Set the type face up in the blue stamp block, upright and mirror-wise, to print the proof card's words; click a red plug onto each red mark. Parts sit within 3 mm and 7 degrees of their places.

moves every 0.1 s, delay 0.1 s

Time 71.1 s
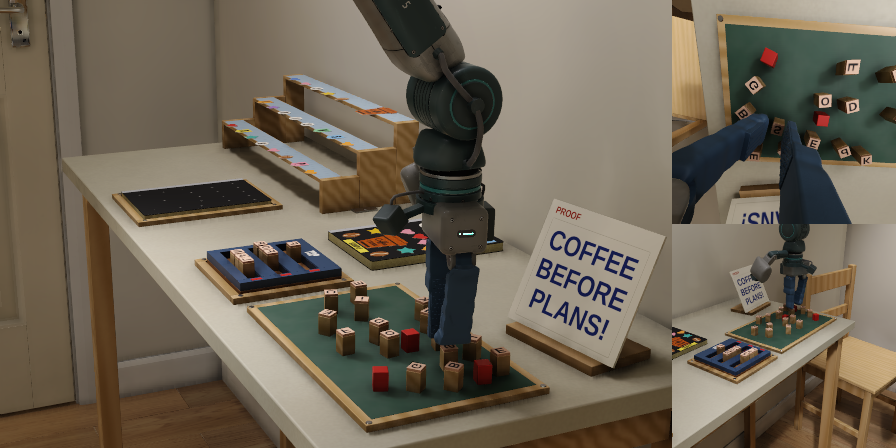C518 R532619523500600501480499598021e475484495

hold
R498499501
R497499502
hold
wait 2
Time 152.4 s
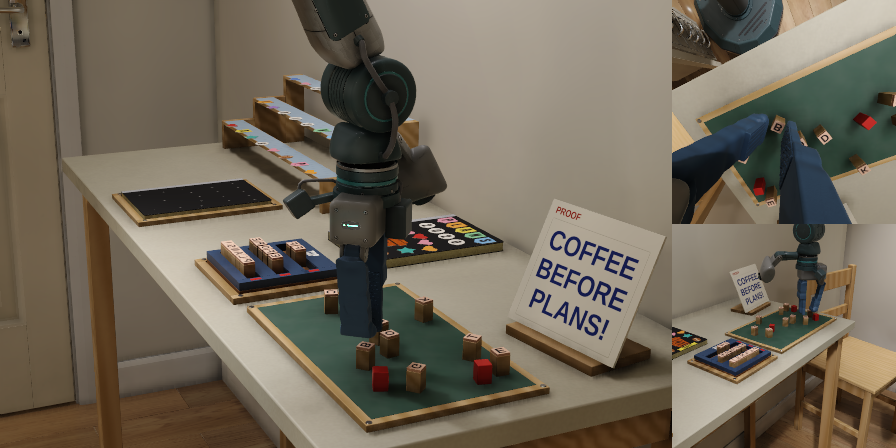C518 R511617523500600500514500599021e466473498

R495499496500451500500
R495499496500449500500
R495499496500450500500
R495498496500455500500
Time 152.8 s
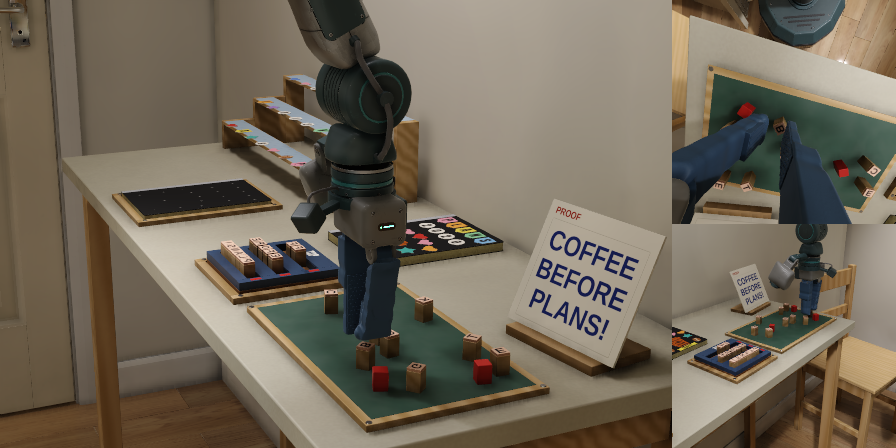C518 R510618522500600500451500587021e466472497

R496499497500463500500
R497501498500475500500
R498503499500485500500
R498503499
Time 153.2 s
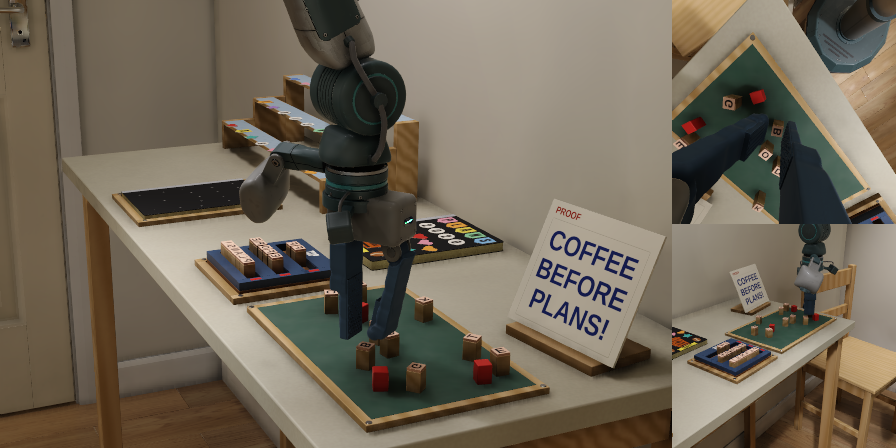C518 R508618520500600501412500548021e466472497

R499501500500499500500
R499500500
hold
hold
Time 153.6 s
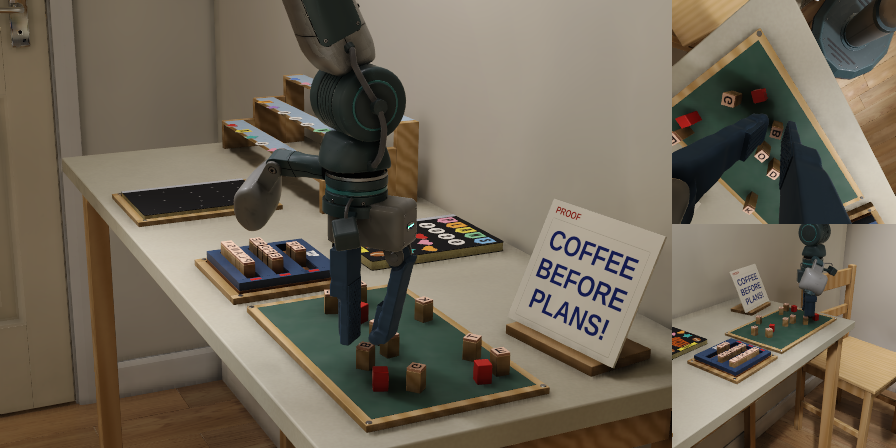C518 R508619520500600501410500543021e466473497

R498502500500499500500
R497506500
R497509500
R498510500
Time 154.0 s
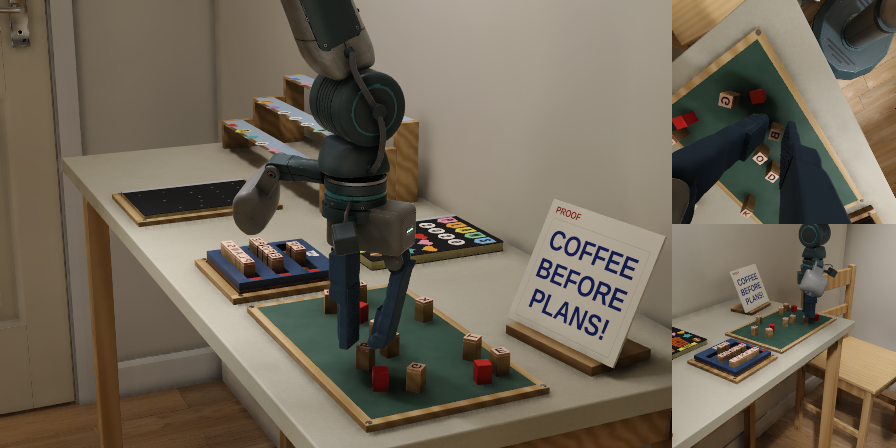C518 R508621520500600501409500542021e467475498

R500508499
R501504499500500499491
R500501499
hold
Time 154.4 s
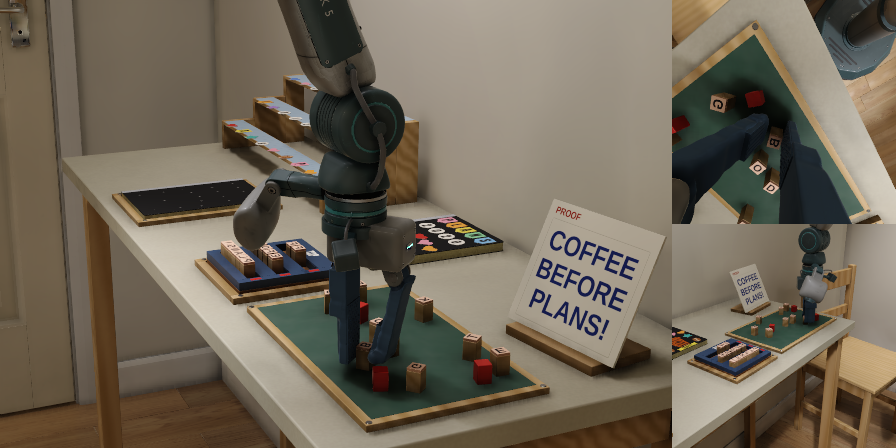C518 R508625520500600501409500542021e469477498

R499499500
hold
R499499500500500500497
R499496500500500500497
R499484500500500500497
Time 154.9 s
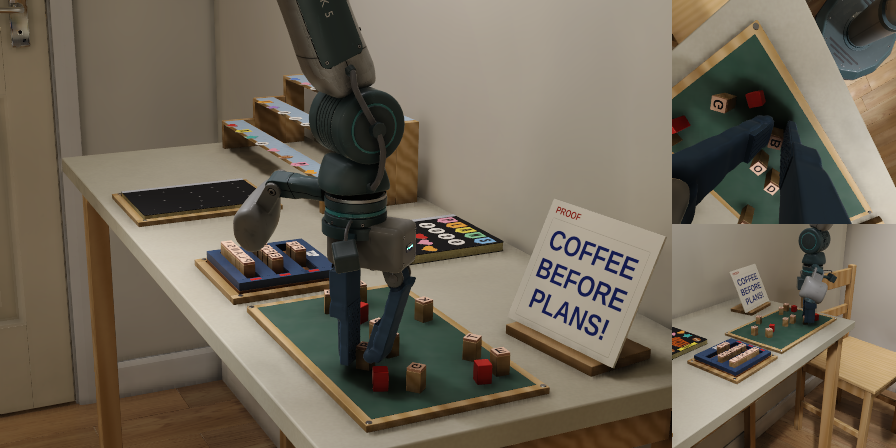C518 R508625520500600500409500542015e468476498

R498473501
R496474506500498500500
R494483513500494500500
R490489527500489500500
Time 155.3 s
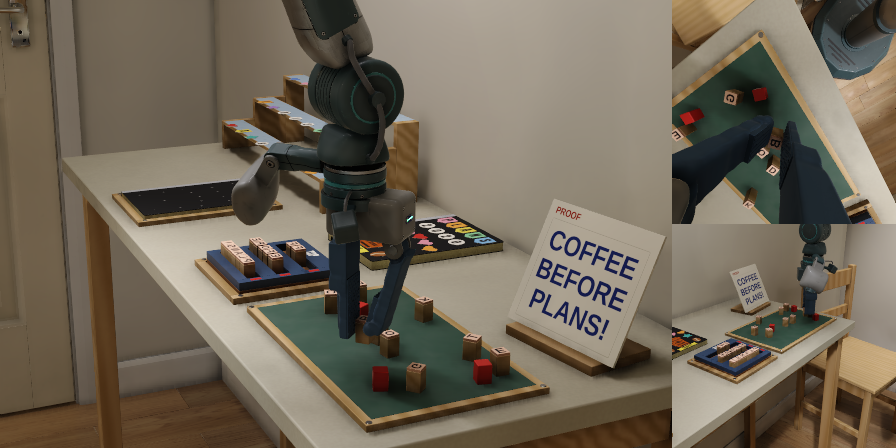C518 R508616521501600501409500541015e465471497

R485490540500485500500
R480493550500481500500
R478496556500479500500
R477498558500478500500
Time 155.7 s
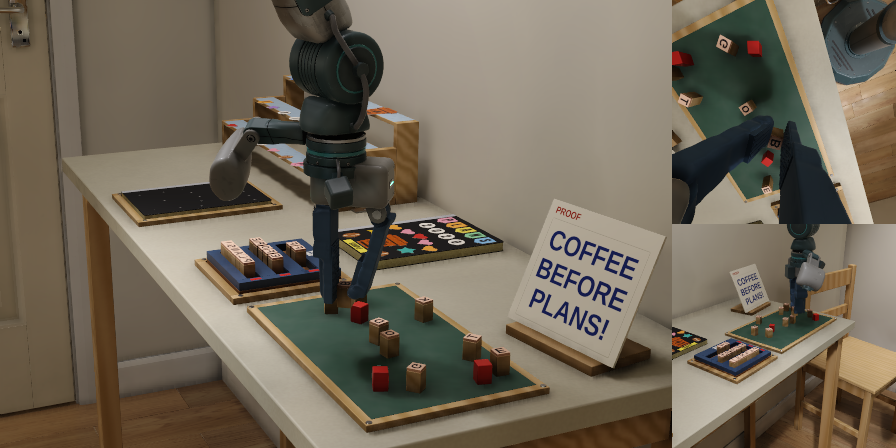C518 R501613540500600500401500516015e457471509

R477498558501478500500
R477499558501478500500
R478499556501478500500
R480502551501480501500
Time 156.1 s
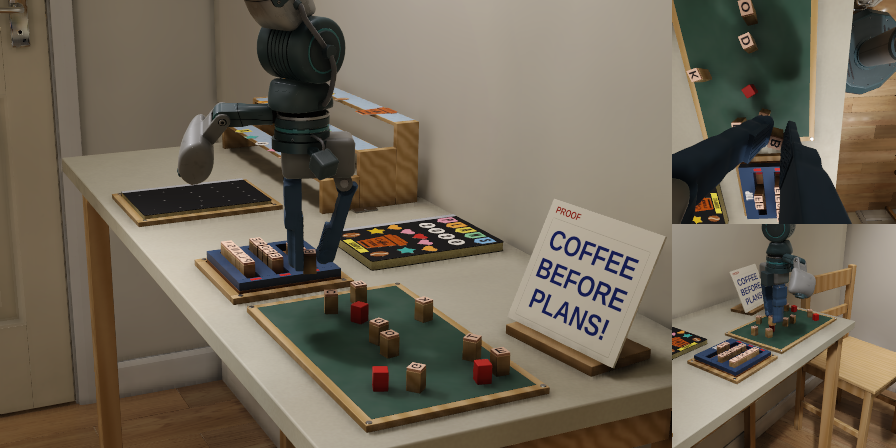C518 R491612566501600500402501482015e449476522

R483505544501483500500
R488507531501488500500
R493506518501493500500
R497504507501497500500
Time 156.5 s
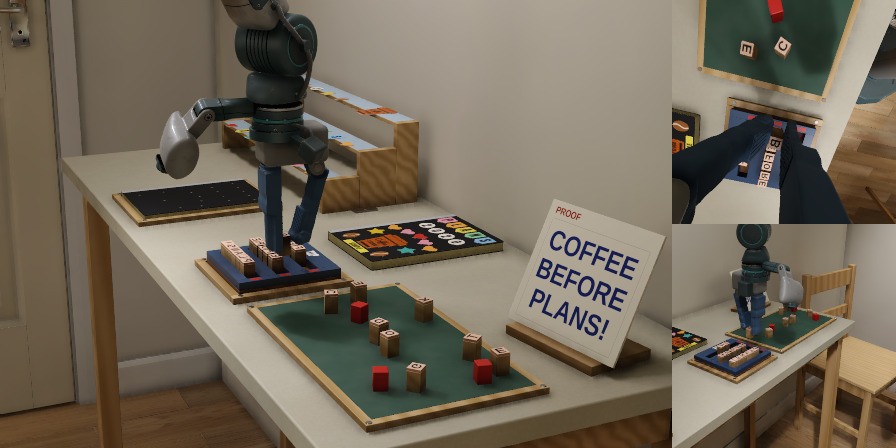C518 R484614582500600500408500461015e446481529

R499502500
hold
R500499499500500500500
R500499499
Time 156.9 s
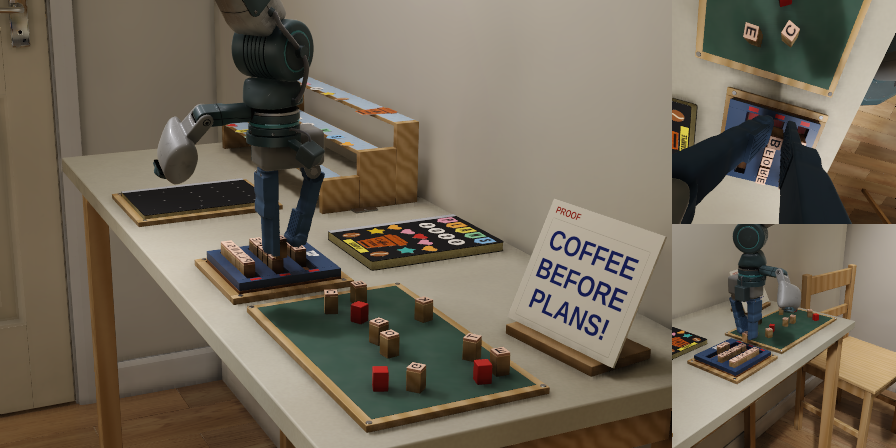C518 R483616584500600501409501459015e445483531

hold
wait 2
R500498498
R501498498
hold
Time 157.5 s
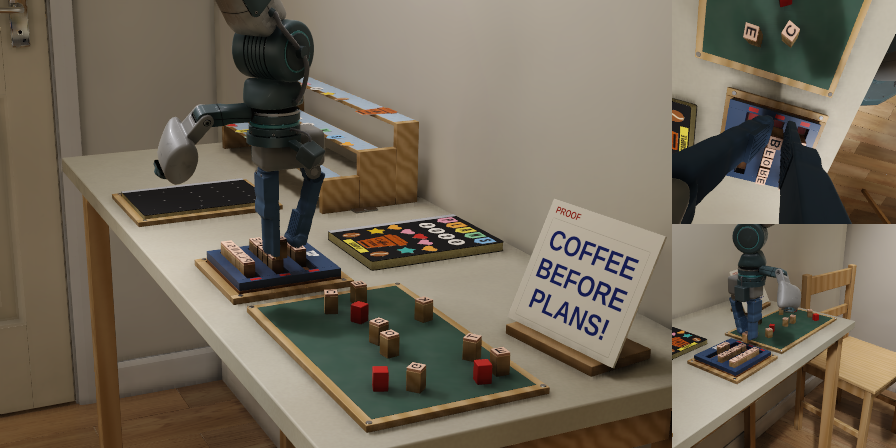C518 R484616584500600500409501459015e445483531

hold
hold
R499500499
R500502499
R500504499
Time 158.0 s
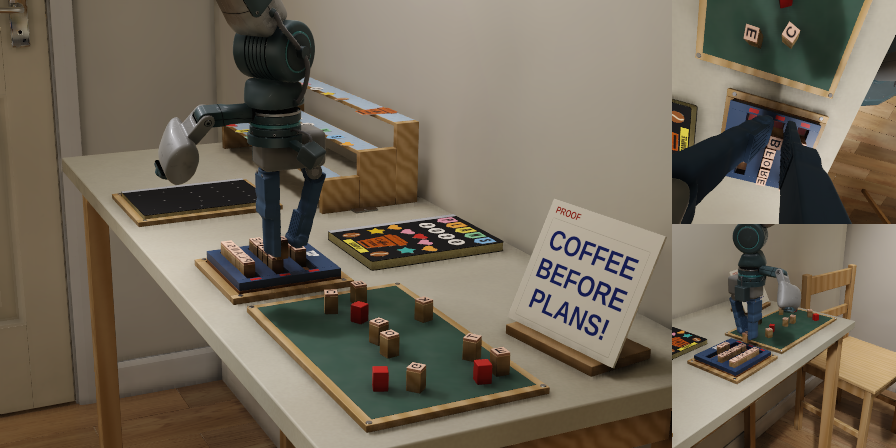C518 R484616584500600500409500459015e446483531

R500504499
R499504499
R499504498
R500505498
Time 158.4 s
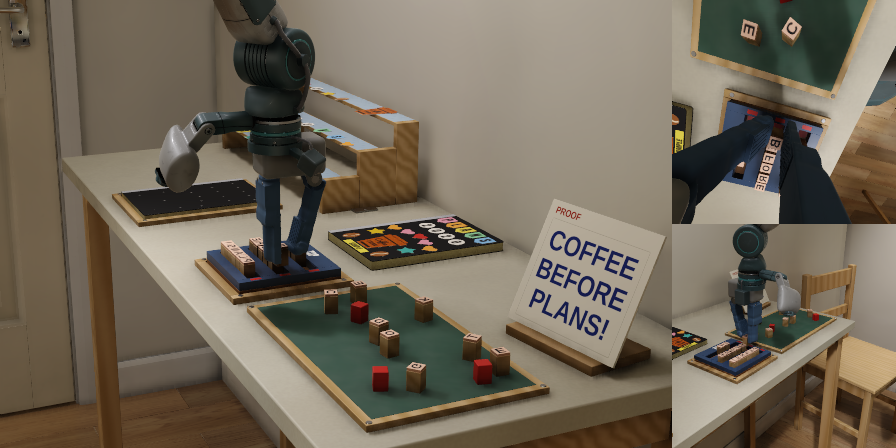C518 R484619584500600500409501459015e446485531

R500505499
R500504499
R499504499
R499504499
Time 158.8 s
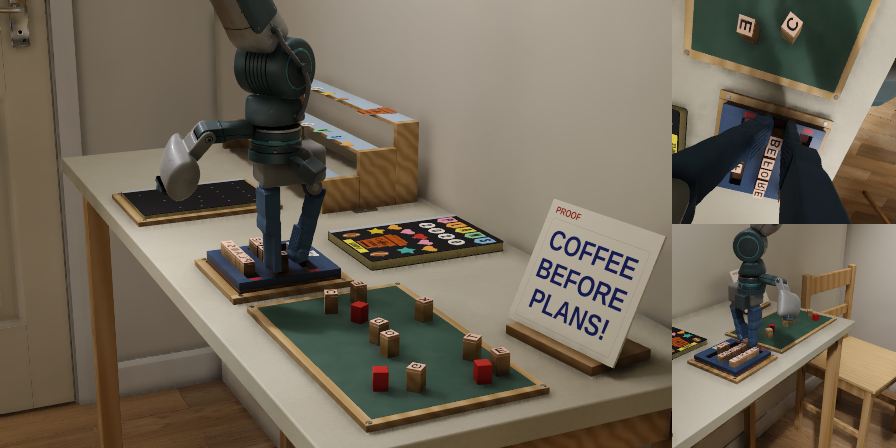C518 R484622584500600500409500459015e447486532

R499503500
R499501502
R498500503
R497499504
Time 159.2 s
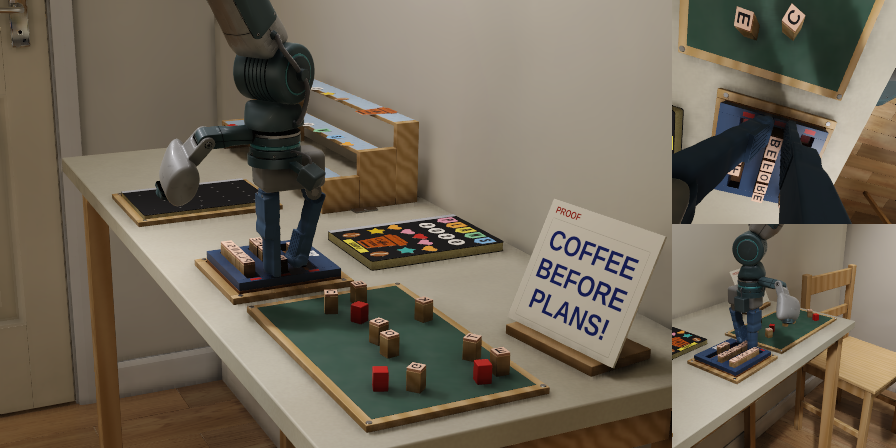C518 R484623585500600500409500459015e447487533

R497499505
R497498505
R498498503
hold
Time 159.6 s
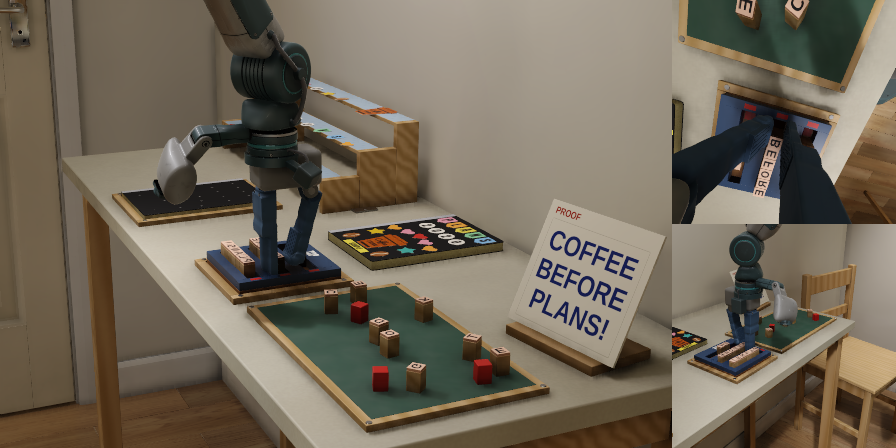C518 R482623587501600500409501459015e446488534

R499499499
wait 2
R500498499500500500510
R500498499500500500506
hold
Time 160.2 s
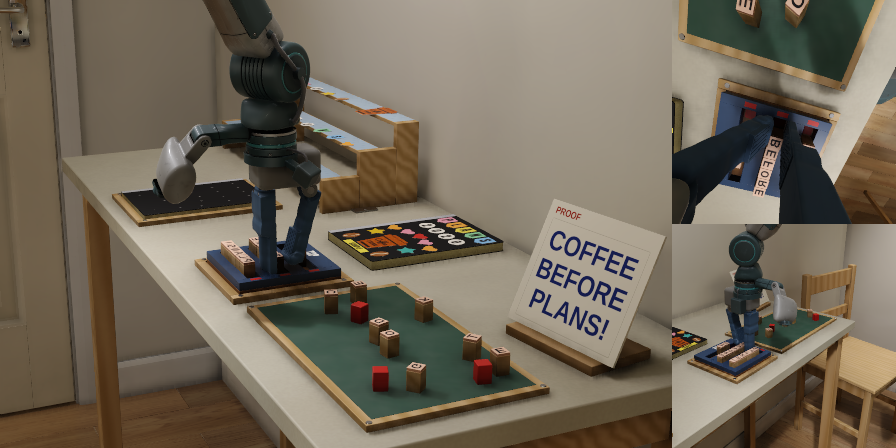C518 R482623587500600500409500459015e446488534

hold
hold
R499498499
R499494498
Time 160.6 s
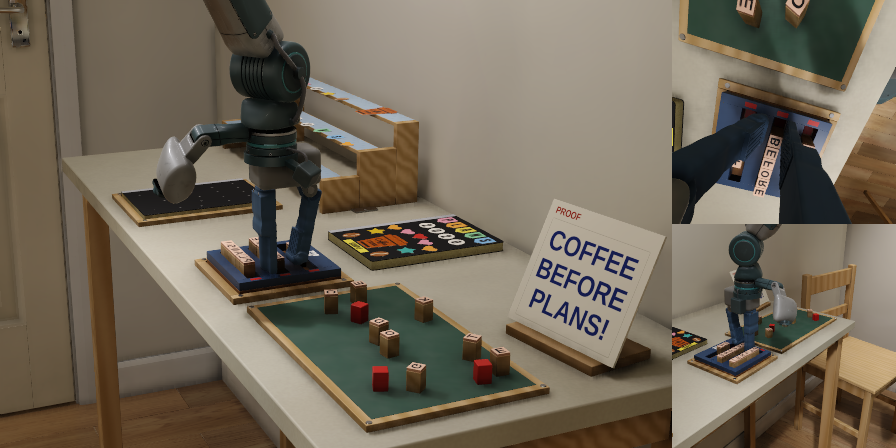C518 R482623587500600500409500459021e446488534

R499487498
R500482497
R503483493500499500500
R508486485
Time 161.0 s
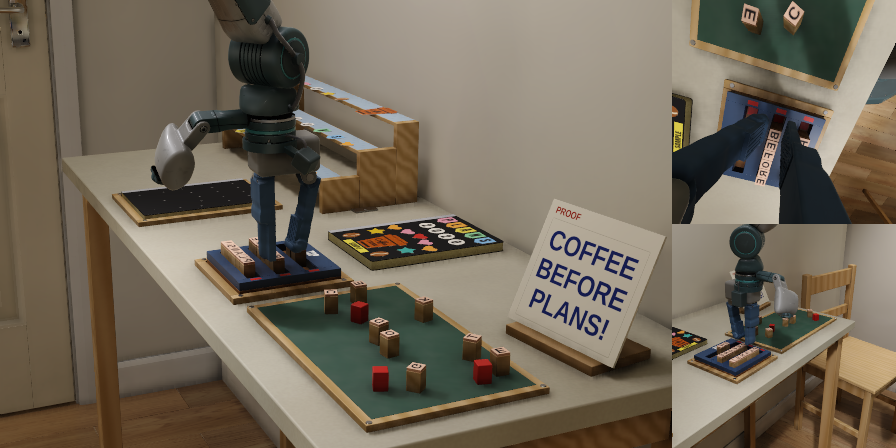C518 R482618587501600500409501458021e445485533

R514489474500498500500
R519490465500497500500
R523493457500497500500
R525495454500497500500
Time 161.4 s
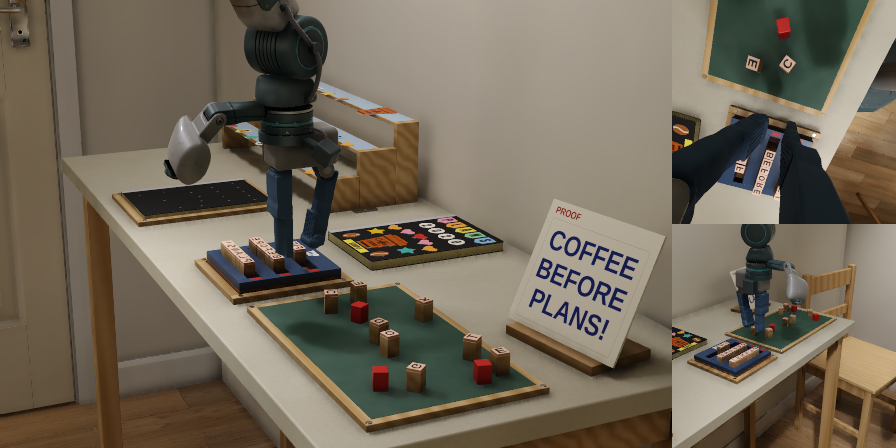C518 R489614575501600500411501455021e448479526

R525498453500497500500
R525499453500497500500
R525499453499497500500
R526499453499497500500
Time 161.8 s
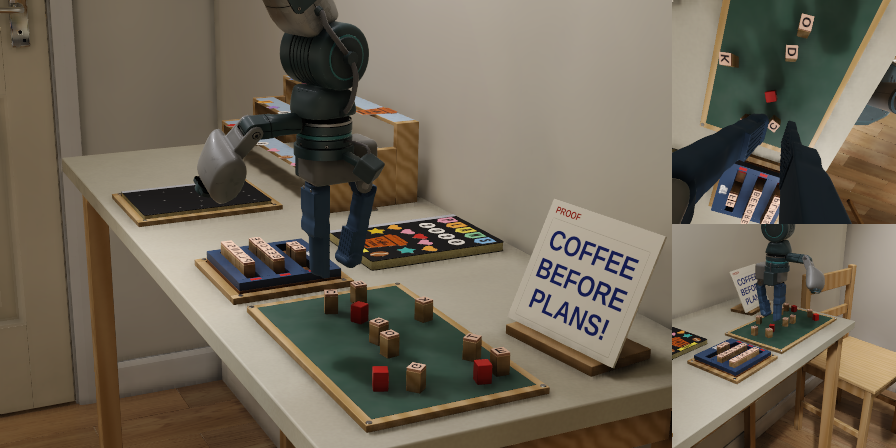C518 R501613554500600501413501451021e455475515

R525502453499496500500
R524505455500496499500
R521507459500497499500
R517508467499498500500
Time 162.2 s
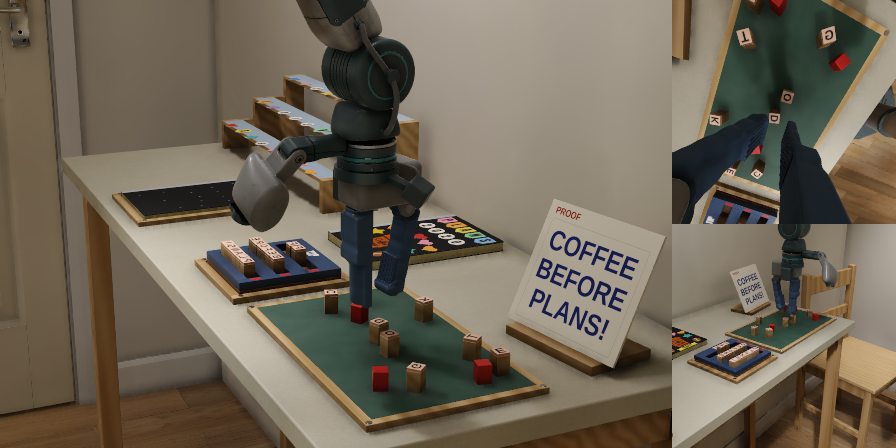C518 R513616532500600501416501446021e465475502

R511508478
R506506488
R501503495
R499501499
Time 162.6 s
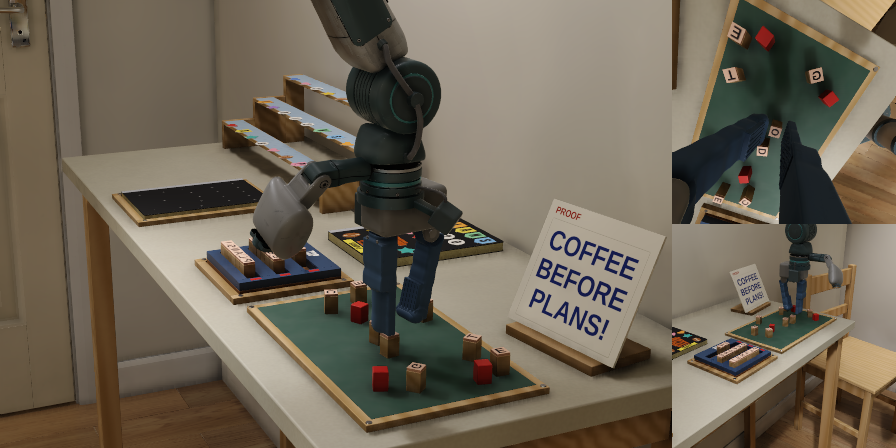C518 R517619526500600501417500445021e468477499

hold
hold
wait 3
R498499501
hold
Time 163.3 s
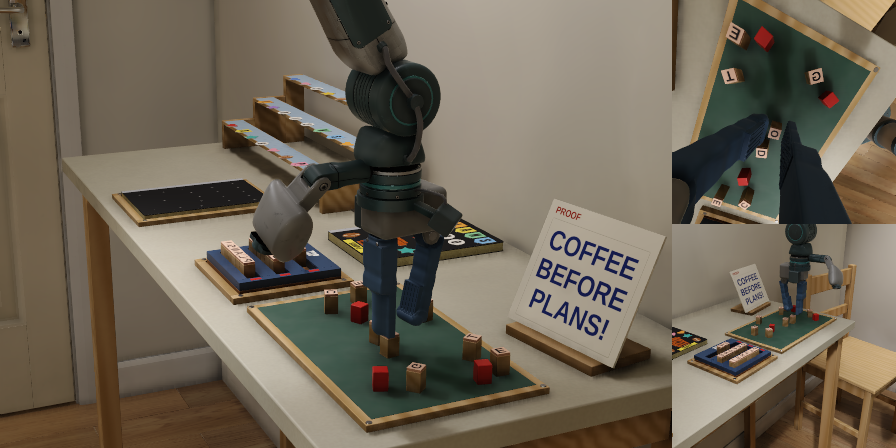C518 R517619526500600500416500445021e469477499

hold
hold
R499502500
R499506500
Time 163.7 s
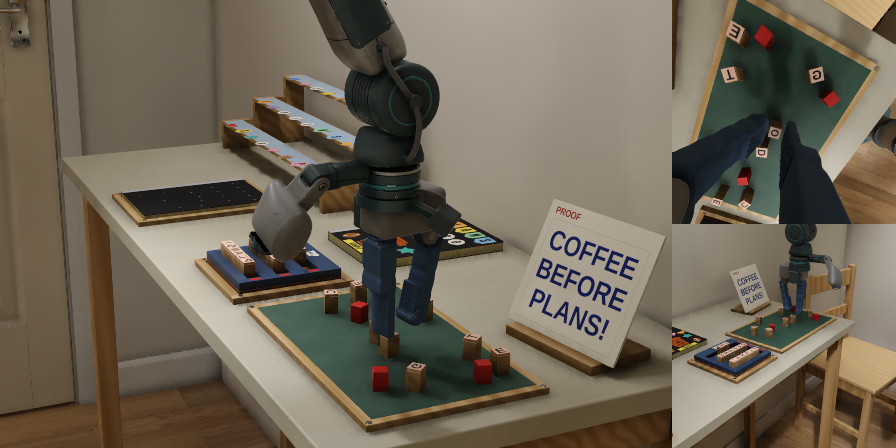C518 R517620526500600500416500445021e469478499

R498509500
R499509500
R500508501
R501505501
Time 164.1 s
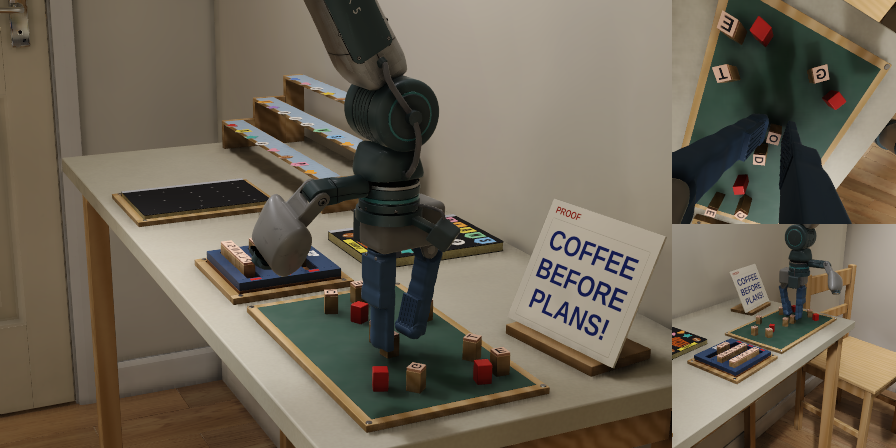C518 R517624526500600500416500445021e470480500

R500501501
hold
R499499500500499499491
R499499500
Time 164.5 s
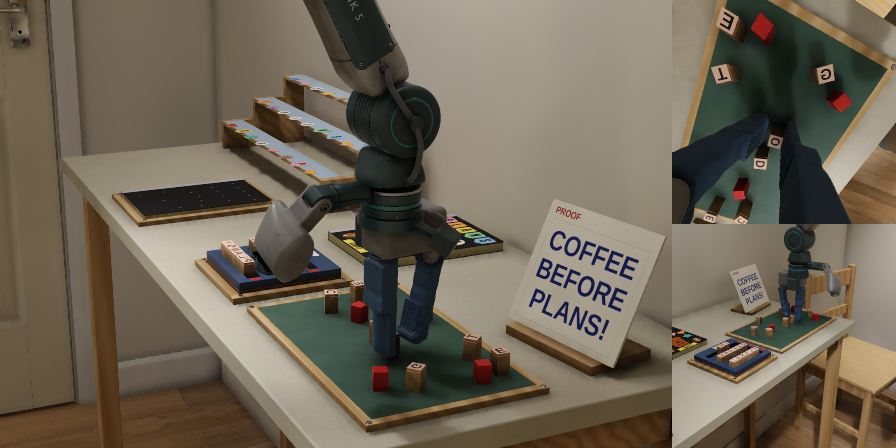C518 R518625527501600500417501445019e471482501

R498499500500500500500
hold
R499498500
R499498500500500500496
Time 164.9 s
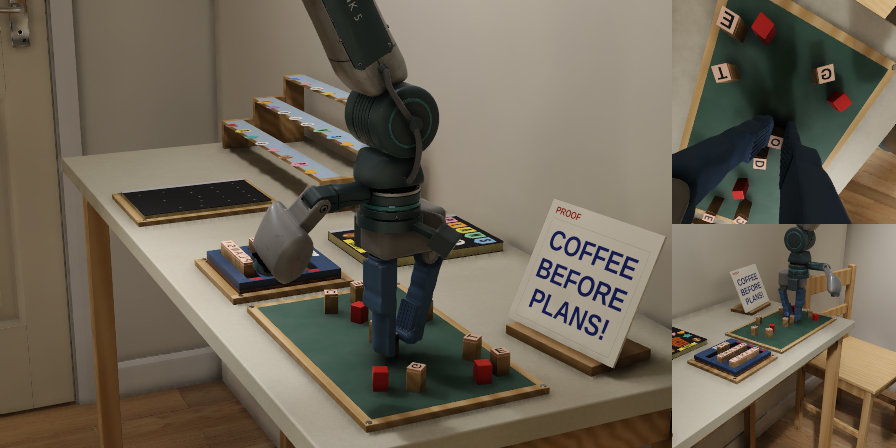C518 R517625527500600500417500444015e471482501

R499495500
R499484500
R499473500
R497475505
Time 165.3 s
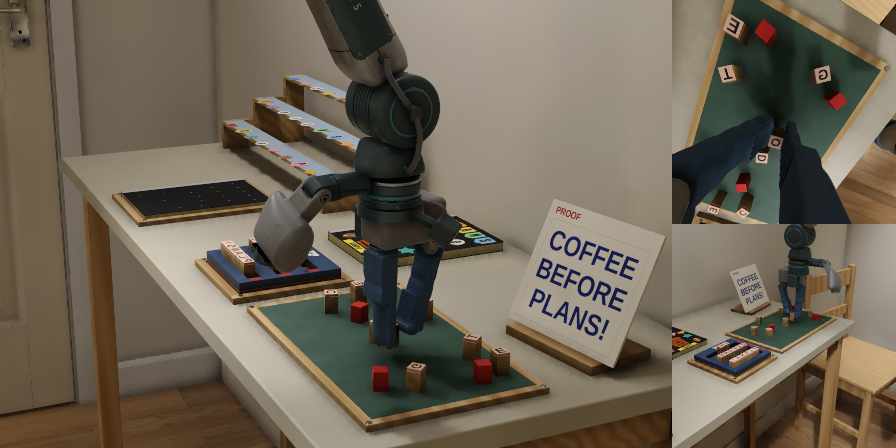C518 R518620527501600500417501444015e470480500

R494483512500501500500
R490489524500502500500
R485490534500502500500
R482492543500503500500
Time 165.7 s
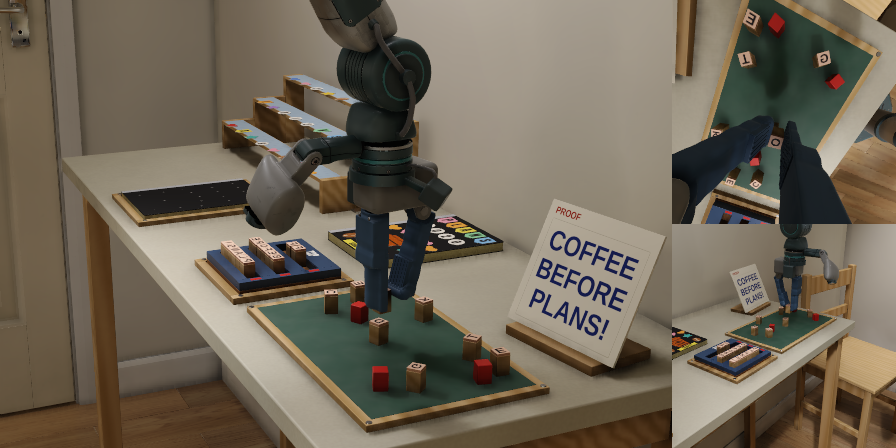C518 R513613536500600500416500446015e464474504

R480495548500503500500
R479498549500503500500
R479499550501503500500
R479499550501503500500
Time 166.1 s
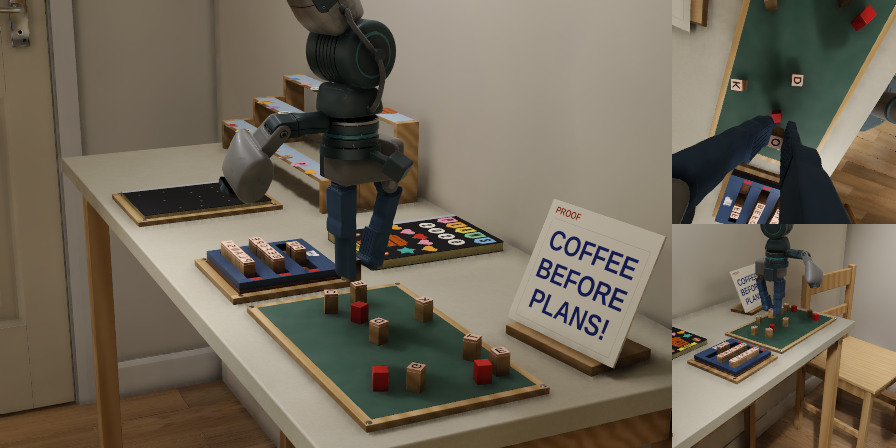C518 R506612555501600499413500450015e459476513

R480499549501504500500
R480498549501504500500
R480499548501503500500
R482502545501502500500
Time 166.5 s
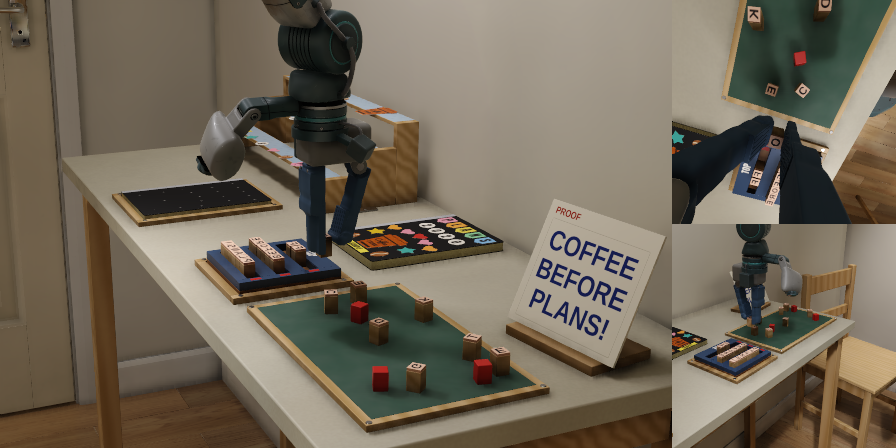C518 R497612577501600500411500455015e452481524

R484506538501502500500
R489507526501502500500
R494506514
R497504505
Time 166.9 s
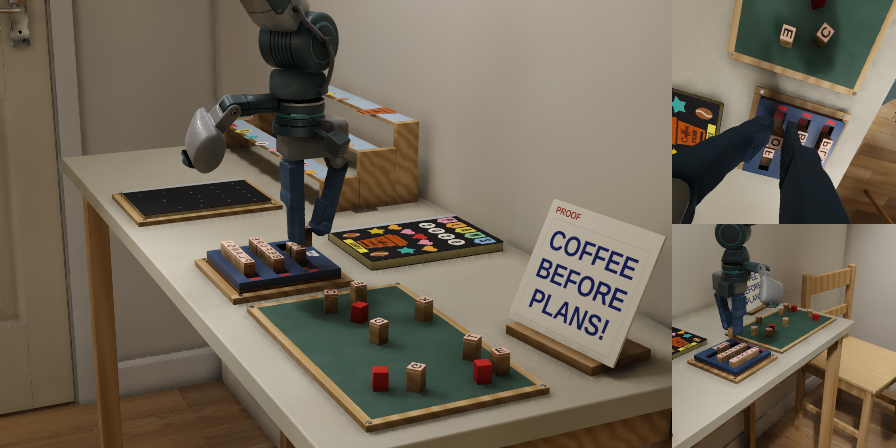C518 R491615592501600500409500458015e448488533

R499501501
hold
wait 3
R501499498
R501499497
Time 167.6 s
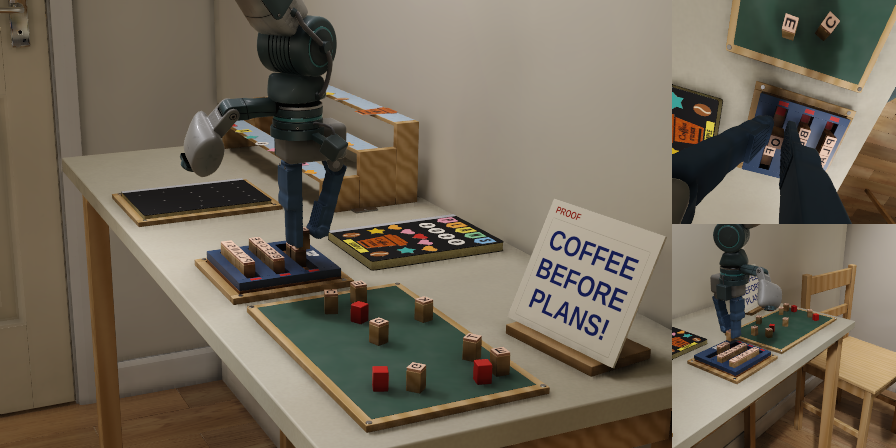C518 R490616593501600500409501458015e448490534

hold
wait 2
R500500499
R500502499
R500504499
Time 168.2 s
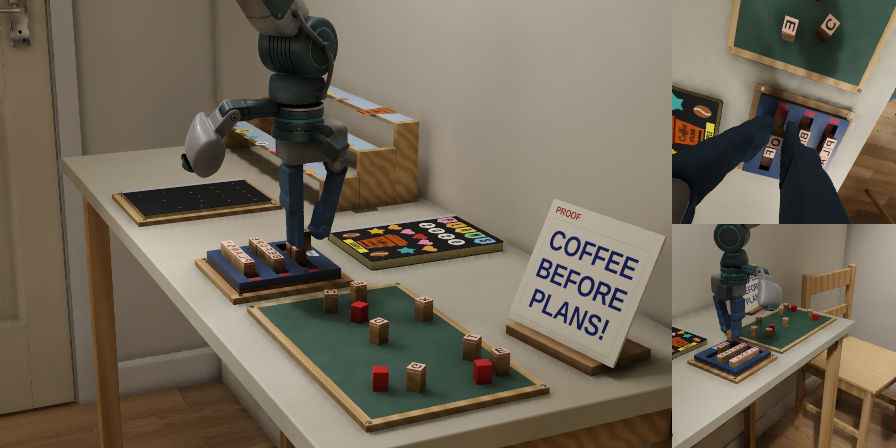C518 R491616593501600500409501458015e448490534

R500504499
R499504499
R499504499
R499504499
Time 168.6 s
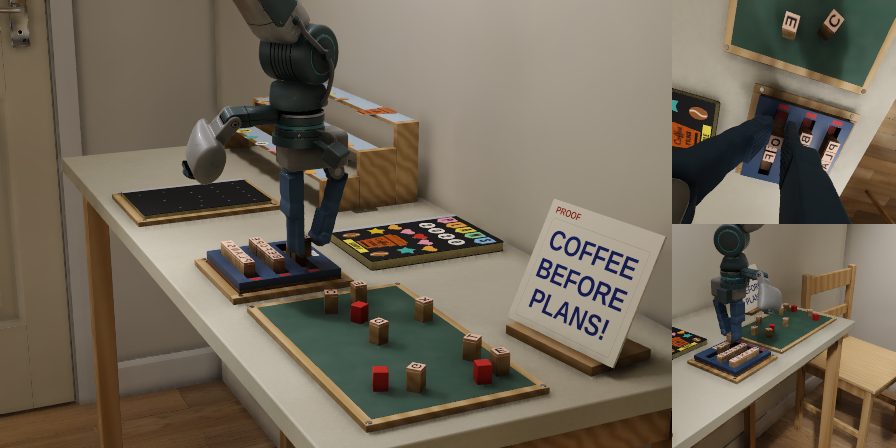C518 R491619593500600500409500458015e448492534

R500504499
R500504499
R500505498
R500505498
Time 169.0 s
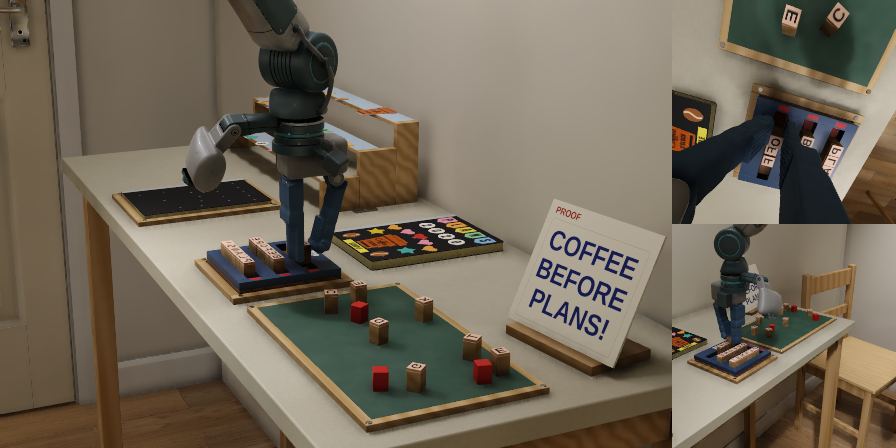C518 R491621593501600500409501458015e449493535

R499503499
R499501499
hold
hold
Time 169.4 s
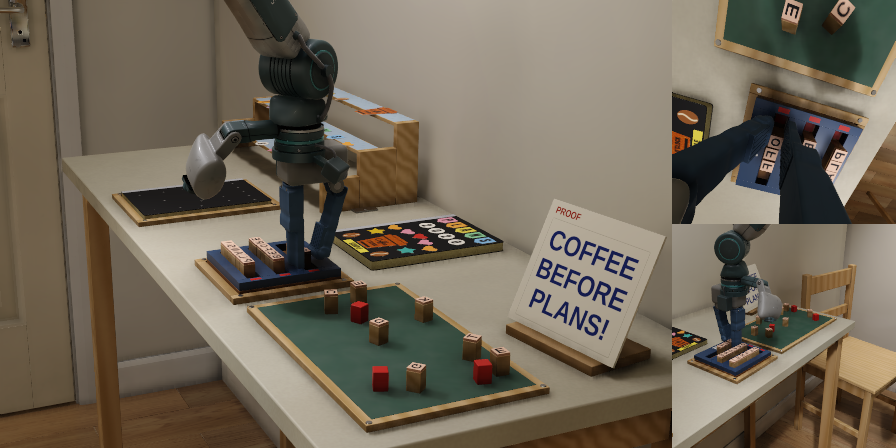C518 R491623593501600500409501458015e449495535

R500498498500500500510
R500498499500500500506
hold
R499499499
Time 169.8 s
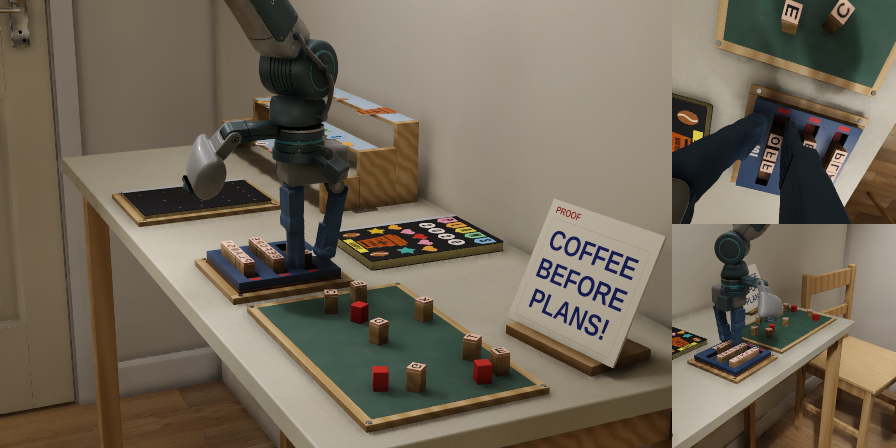C518 R491623593501600500409501458021e449495535

hold
R499497499
R499496499
R499490498
R500484498
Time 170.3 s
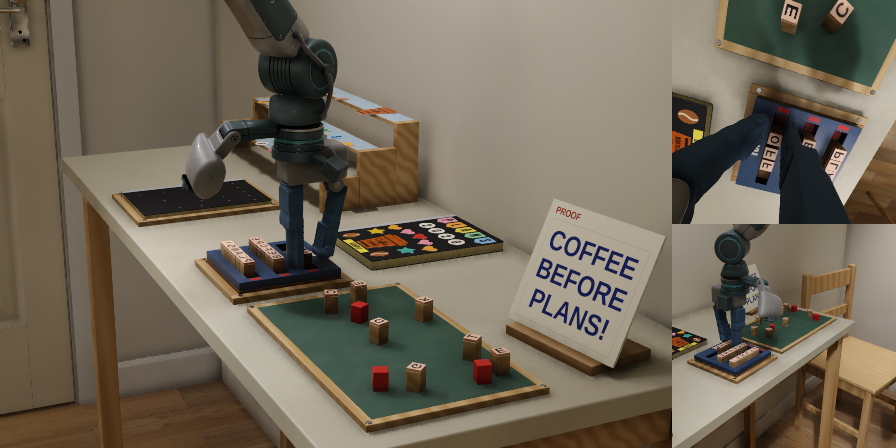C518 R490622593501600500409501458021e449493535

R506482490
R513485479
R523492464
R531499454
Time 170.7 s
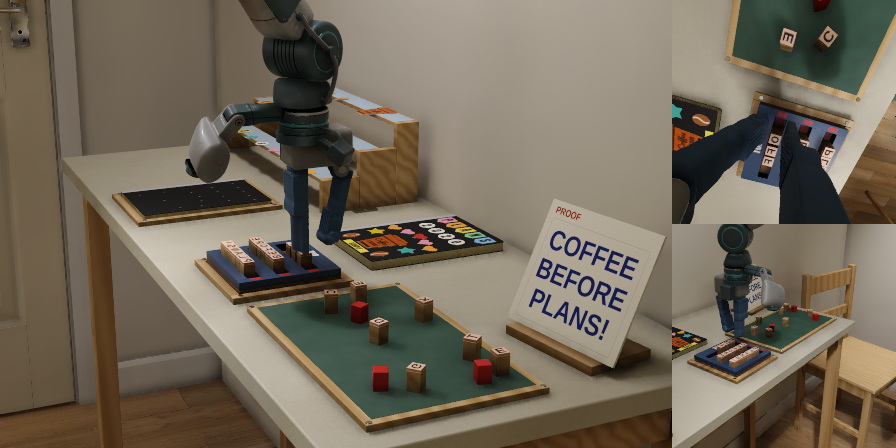C518 R493616588501600500409501458021e450489531

R529504456
R521505467500501500500
R511504482
R503502493
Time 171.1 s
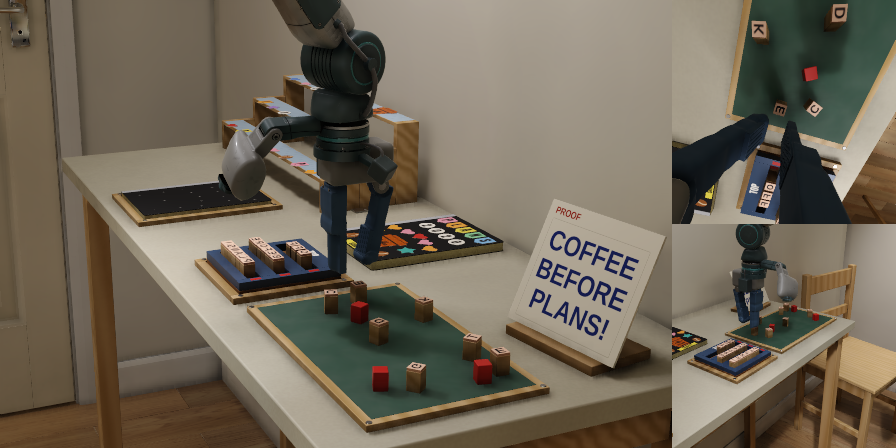C518 R506618570500600501409501459021e458486522

R499500499
hold
R499499500
hold
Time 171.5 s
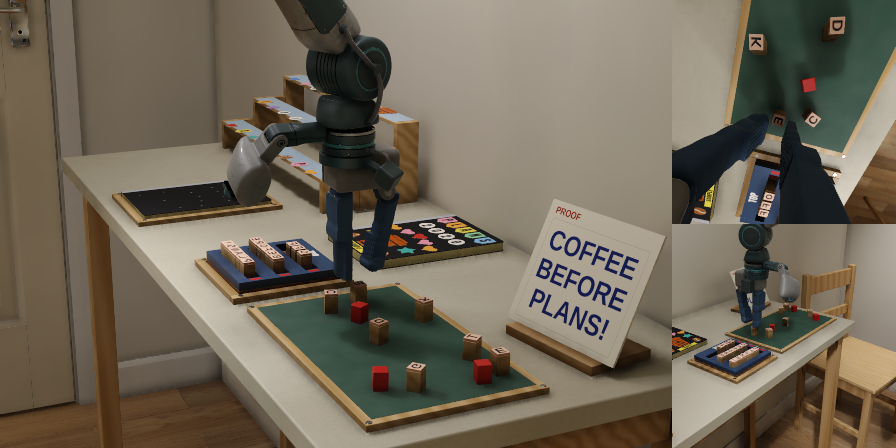C518 R506619570500600501409501459021e458487522

hold
hold
hold
R499499500
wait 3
R499502499
R499506499
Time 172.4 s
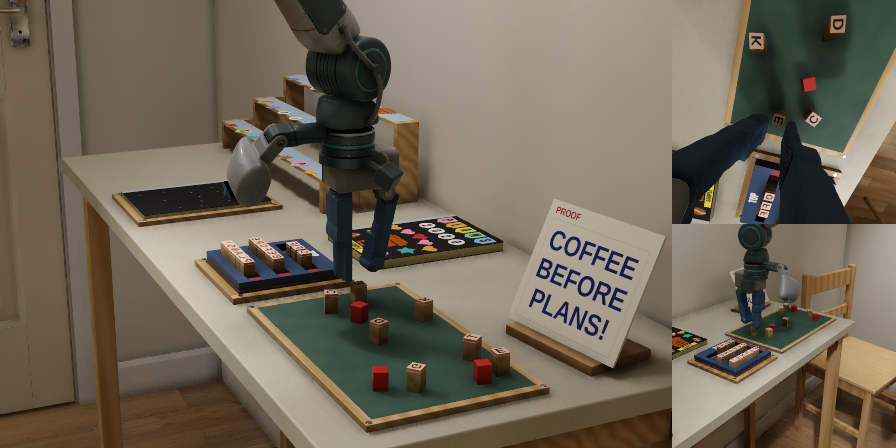C518 R506619570501600500409501459021e458487522

R499509500
R499510500
R500508500
R501504500
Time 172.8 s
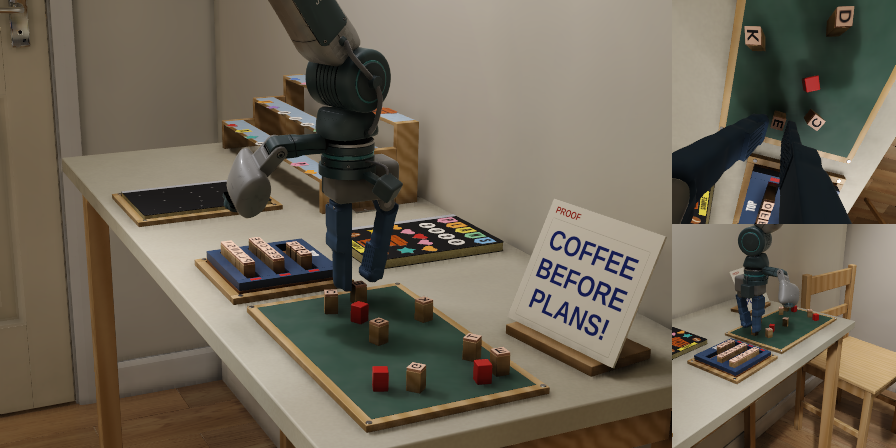C518 R506623570500600500409500459021e460490523

R501501499
hold
hold
R499499500500500500491
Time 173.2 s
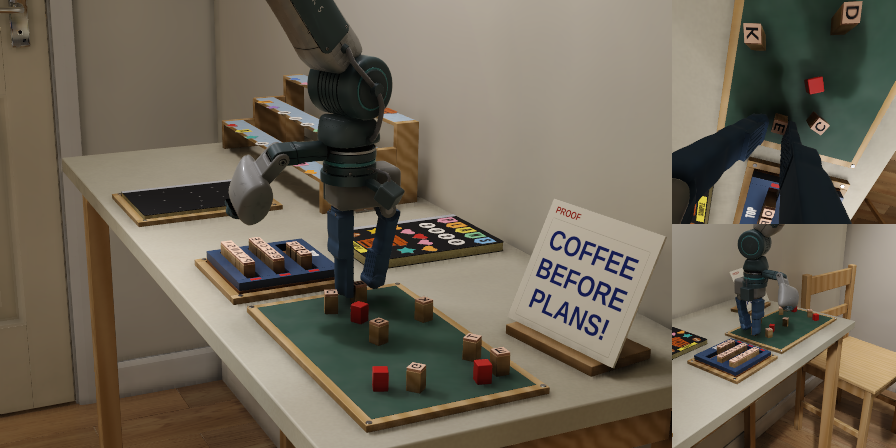C518 R507624570500600500409501459021e460491524

hold
hold
hold
hold
R500498499
